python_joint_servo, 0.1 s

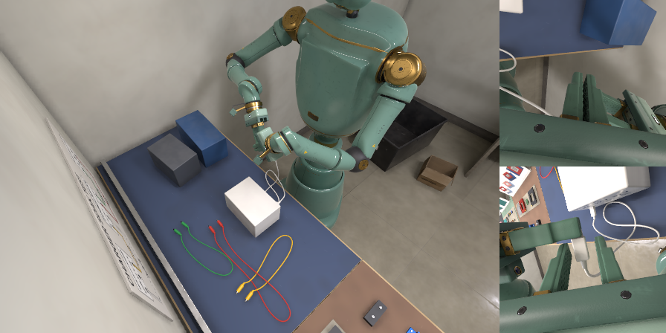R joints 52 37 -64 119 73 -65 97, 431 -9 1042, 31 67 -68, 0 -71 -70, 30. L joints 38 10 -27 98 100 -113 82, 459 1 1044, 0 -71 -70, -1 -70 71, 3. Torso joints 418. Base. Camera 890 546 1778, -37 -51 -77, -79 62 -3
right.servo_j([0.910, 0.647, -1.124, 2.075, 1.279, -1.138, 1.690])
right.gripper.move(0.030)
left.servo_j([0.658, 0.170, -0.475, 1.709, 1.748, -1.976, 1.439])
left.gripper.move(0.003)
torso.move(0.418)
base.move(0.000, 0.000, 0.000)

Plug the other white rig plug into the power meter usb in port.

right.servo_j([0.907, 0.644, -1.125, 2.074, 1.271, -1.136, 1.692])
left.gripper.move(0.000)
